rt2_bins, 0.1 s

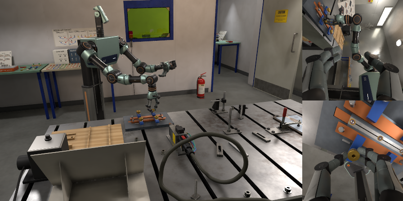R 642 -191 69, 0 0 -100, -37 -93 0, 21, tips 0 -19 145, 12 19 146, -12 20 147. L 554 137 290, -7 -100 -6, -7 -6 100, 57, tips 0 38 146, 12 -37 147, -12 -37 147. Base. Camera 1370 -1574 707, -44 83 -34, 89 46 -4

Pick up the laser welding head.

0 128 128 129 129 128 127 205 128 127 128 128 129 128 128 129 128 134 119 123 135 128 125 144 128 126 128 128 129 128 128 129 128 128 128 128
